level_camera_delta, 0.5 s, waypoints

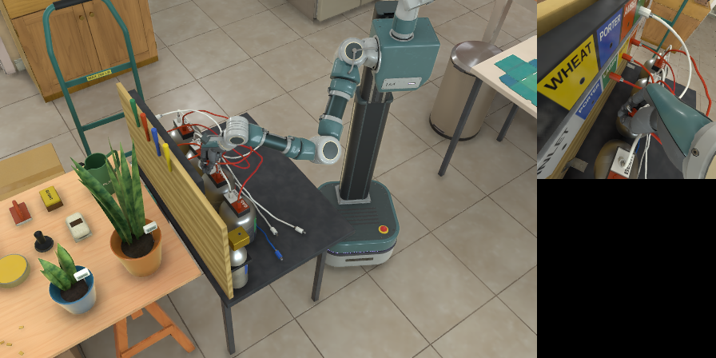R -196 1342 1151, -19 91 -36, -58 20 79, 0, tips 15 44 123, 24 51 125, 6 50 124, -10 40 60, -21 40 54. Base. Camera 2334, 1 77 64, 100 -1 0

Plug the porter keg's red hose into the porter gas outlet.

R524479520528493495500t501509497i499495498m500496498r500501497l500502497 B500500500
